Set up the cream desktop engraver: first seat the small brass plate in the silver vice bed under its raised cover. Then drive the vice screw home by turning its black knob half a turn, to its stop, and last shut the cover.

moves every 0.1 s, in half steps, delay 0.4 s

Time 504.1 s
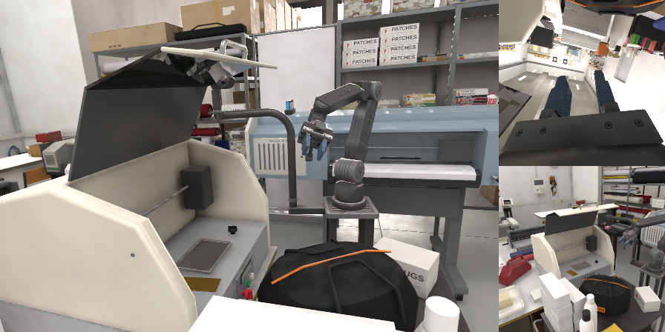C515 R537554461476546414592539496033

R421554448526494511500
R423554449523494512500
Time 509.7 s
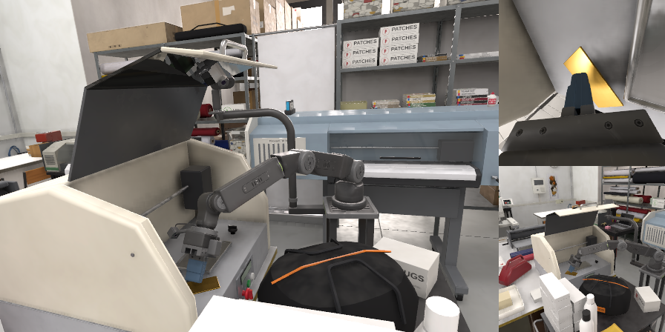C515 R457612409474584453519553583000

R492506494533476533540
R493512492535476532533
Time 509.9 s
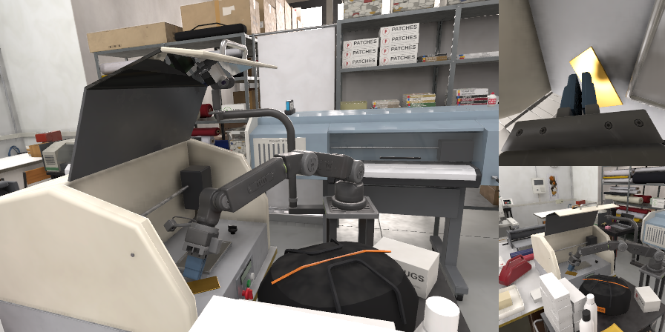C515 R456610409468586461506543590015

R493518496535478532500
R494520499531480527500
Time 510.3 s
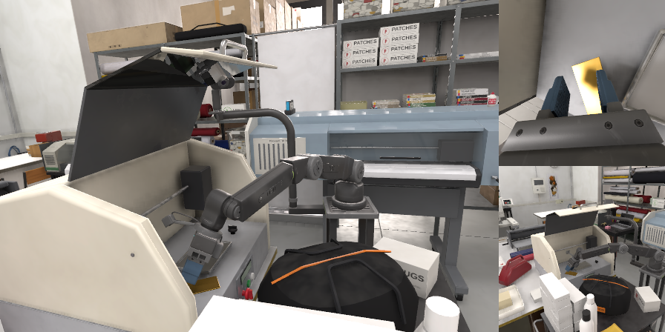C515 R454611407452584475482518597051

hold
hold
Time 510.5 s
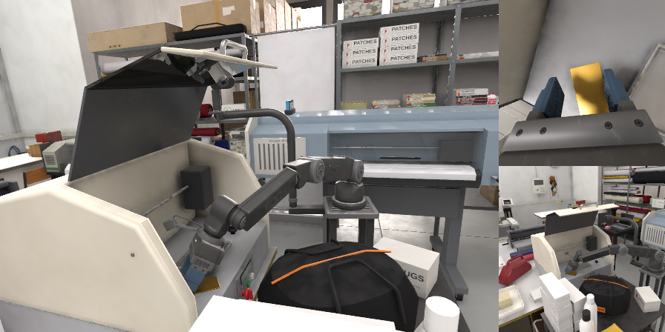C515 R454613407445582481473505596066

R500500500
R500504500
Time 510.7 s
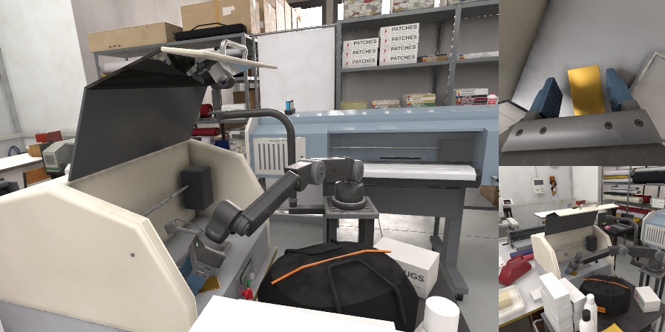C515 R454614407444581483472500596066

R499508502499498502500
R501512503
R499510502
R500512500
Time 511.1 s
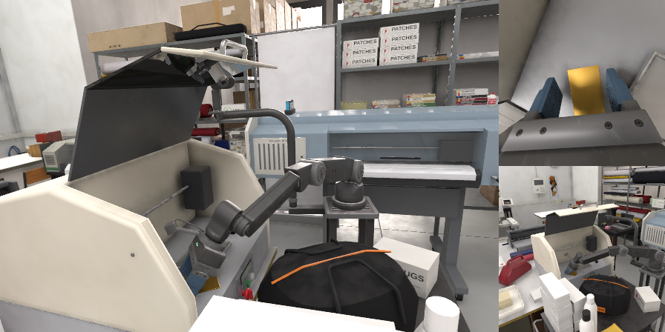C515 R454614407444581483472500596066

R500510500
R500500500
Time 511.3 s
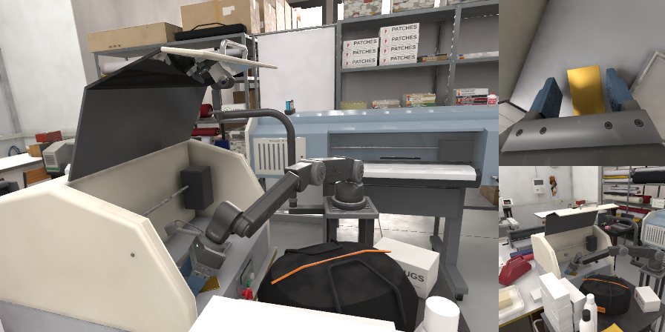C515 R454615407443581483471500596066

hold
hold
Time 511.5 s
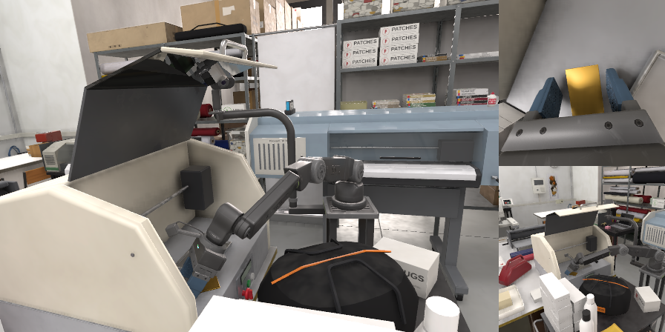C515 R454616408443580483471500596066

hold
hold
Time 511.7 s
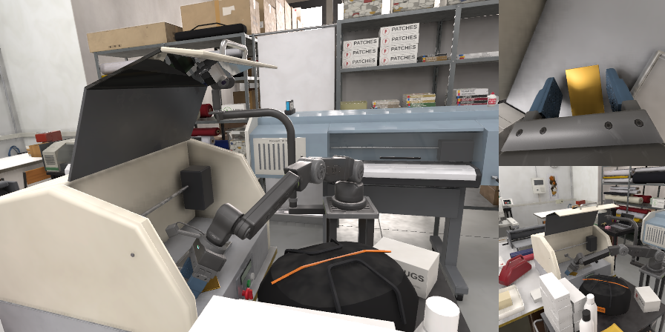C515 R454616408443580482471500596066

hold
hold
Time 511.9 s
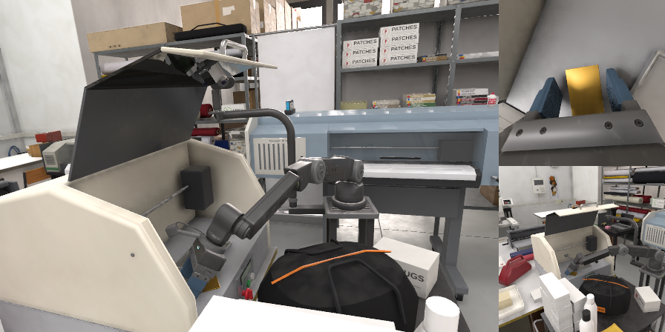C515 R454616408443581483471500596066

R500500500500500500460
R500500500500500500460
R500500500500500500460
hold
R500500500500500500460
R500500500500500500460
R500500500500500500490
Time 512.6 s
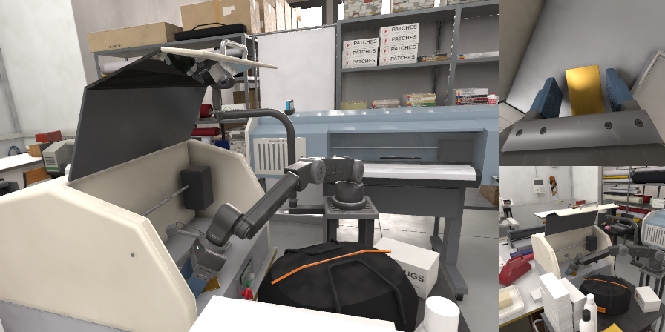C515 R454616408443581483471500596064

R500500500500500500490
R500498500500500500490
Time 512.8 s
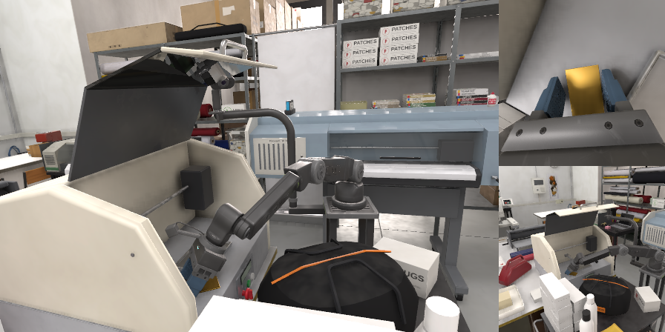C515 R454616408443581483471500596050

R504492500
R507484499
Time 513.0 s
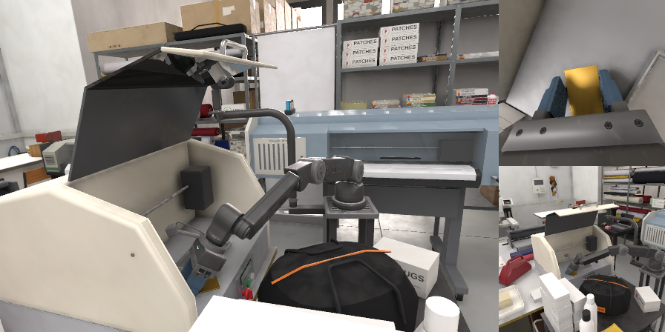C515 R454616408443581483471500596049

R513476498
R513474498
R507482499
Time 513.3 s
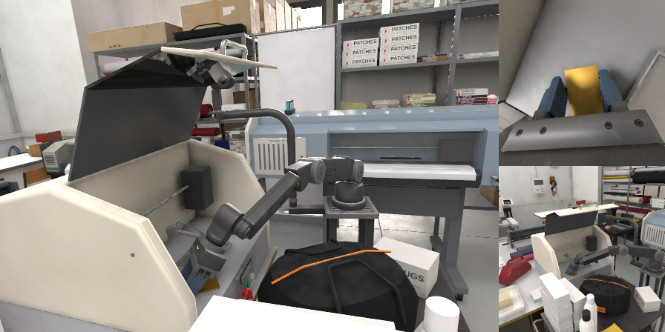C515 R454615408443581483471500596049

R502492501
hold
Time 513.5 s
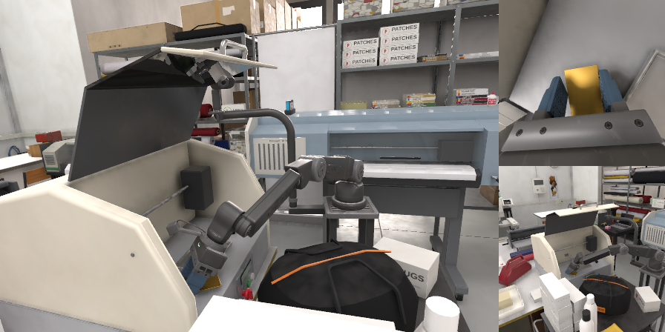C515 R455612407443581483471500596049

hold
R500490513502486496500
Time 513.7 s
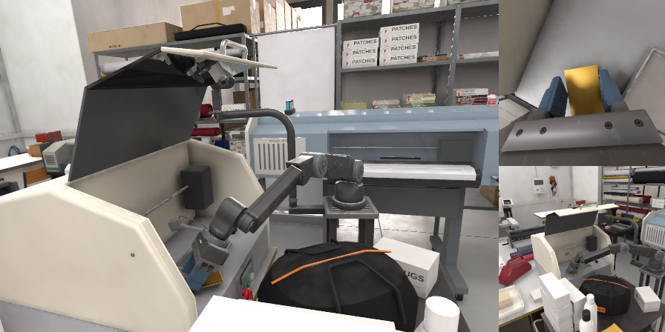C515 R456611407443581483471500596049

R499482529504470493500
R495480540503462490500
R498488544505460491500
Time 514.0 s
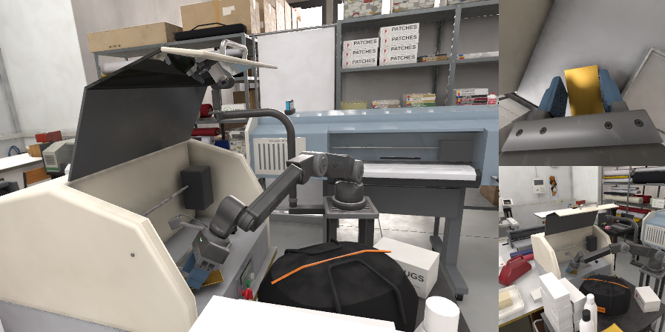C515 R456611407443581483471500596049

R497494548503460495500
R497496550502460496500
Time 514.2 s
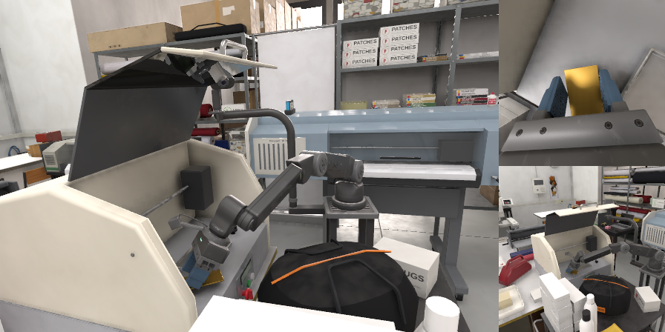C515 R456610409446582480464500593049

R497498550501460498500
R499498549503460499500
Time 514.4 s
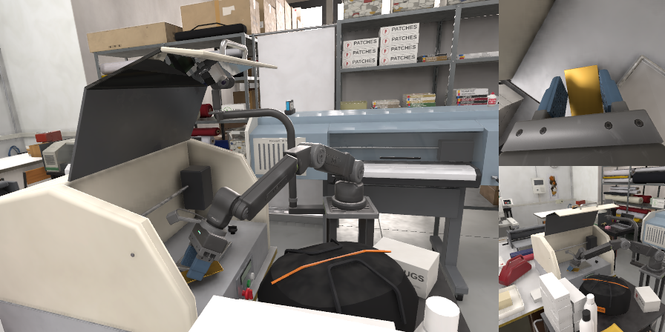C515 R455608413452584473451500587049

R501496550502462501500
R501498550500462500500
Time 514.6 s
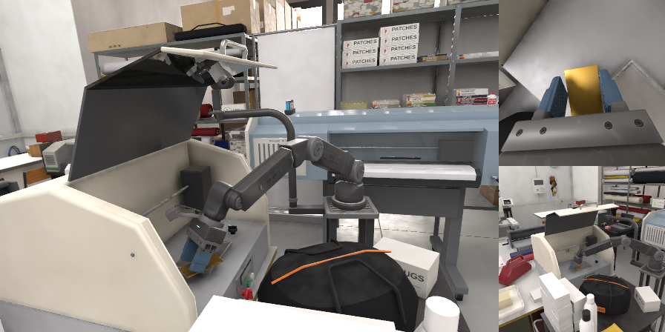C515 R455607418458585467439501579049

R501504550499460502500
R501512546499460502500
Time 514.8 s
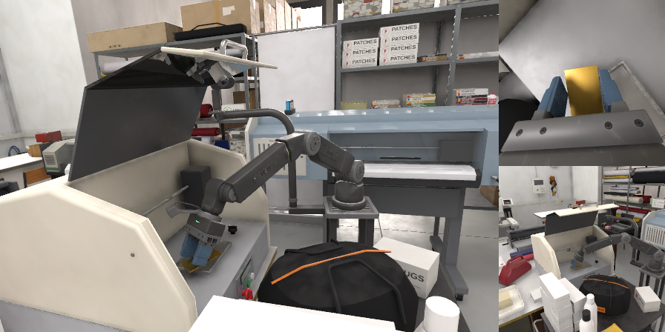C515 R455607424464585461428501570049

R503518538499466502500
R502522526499474502500
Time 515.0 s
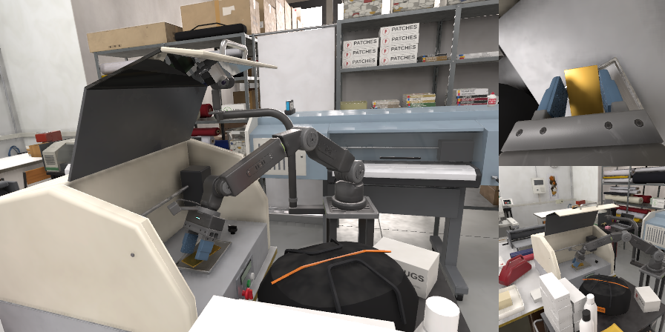C515 R455607429469585457420501559049

R502524513500484500500
R502524505
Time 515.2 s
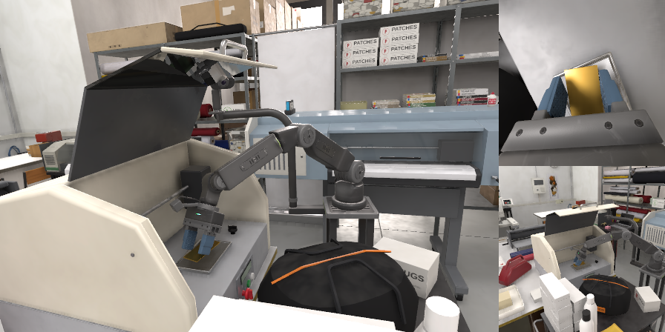C515 R455608434475584452412501547049

R500518500
R500512500500500500510
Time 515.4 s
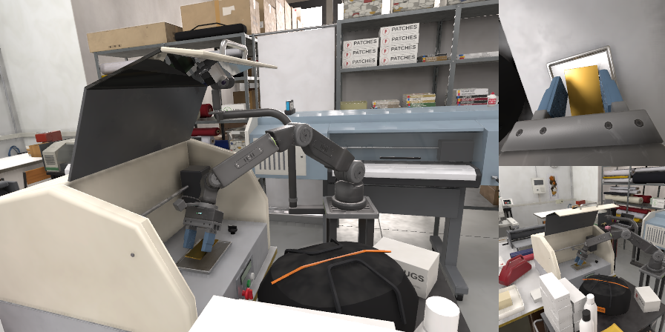C515 R456610438480584449407500537049

R500506500500500500509
hold
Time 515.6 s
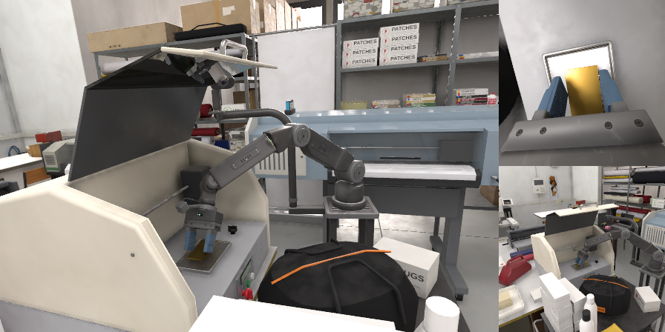C515 R456612439483584448405501532049

hold
hold
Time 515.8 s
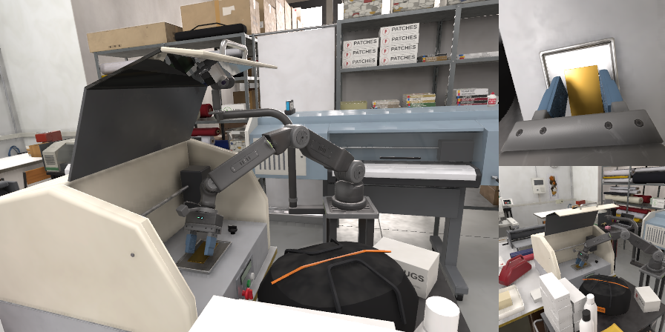C515 R456614439483584448405501532049

hold
hold
